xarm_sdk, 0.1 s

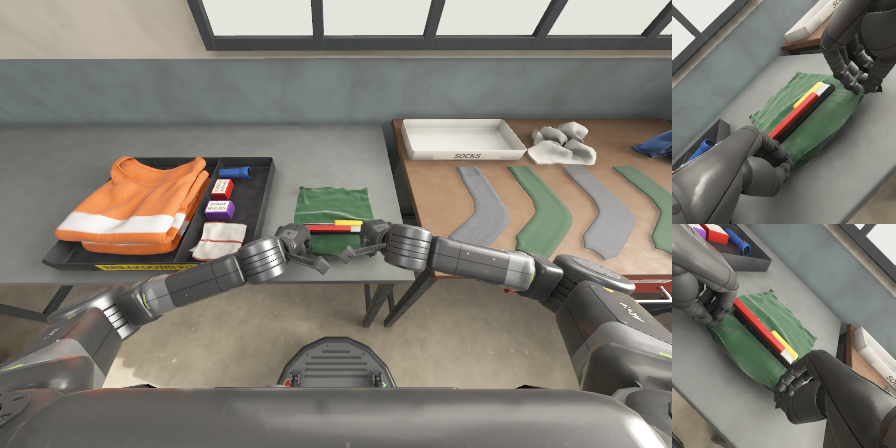R 378 -85 31, 0 1 -100, 98 21 0, 0, tips 17 44 122, 21 57 126, 4 52 124, -12 48 122, -28 50 109. L 381 90 16, 8 -2 -100, -98 20 -9, 0, tips 16 -53 119, 21 -56 126, 4 -49 123, -13 -48 122, -27 -51 109. Base. Head 0 52. Camera 89 0 562, 58 0 -82, 0 -100 0
right.set_servo_cartesian([377.5, -84.9, 31.0, -180.0, -0.3, 102.0])
right.set_gripper_position(0)
right.move_thumb(17.0, 44.0, 122.2)
right.move_index(21.2, 57.5, 125.9)
right.move_middle(4.0, 51.8, 124.3)
right.move_ring(-12.4, 47.8, 121.9)
right.move_little(-27.8, 50.1, 108.9)
left.set_servo_cartesian([381.0, 90.1, 16.3, -175.1, -0.1, -101.6])
left.set_gripper_position(0)
left.move_thumb(16.1, -52.5, 118.9)
left.move_index(21.0, -56.5, 125.6)
left.move_middle(4.0, -49.0, 123.5)
left.move_ring(-12.5, -48.5, 121.9)
left.move_little(-27.4, -50.6, 109.4)
base.move(0.0, 0.0, 0.0)
head.move(0.1, 52.0)

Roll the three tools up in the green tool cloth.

right.set_servo_cartesian([377.4, -84.9, 31.0, -180.0, -0.3, 102.0])
right.move_thumb(21.9, 80.6, 98.1)
right.move_index(19.0, 29.8, 112.3)
right.move_middle(4.7, 41.8, 118.8)
right.move_ring(-12.4, 48.3, 122.0)
right.move_little(-27.6, 50.7, 108.9)
left.set_servo_cartesian([382.3, 91.3, 22.5, -175.7, 0.3, -101.6])
left.move_thumb(21.2, -80.2, 99.8)
left.move_index(19.6, -30.5, 112.9)
left.move_middle(4.9, -40.7, 118.8)
left.move_ring(-12.5, -49.1, 121.9)
left.move_little(-27.4, -49.7, 109.4)
base.move(-0.1, 0.0, 0.0)
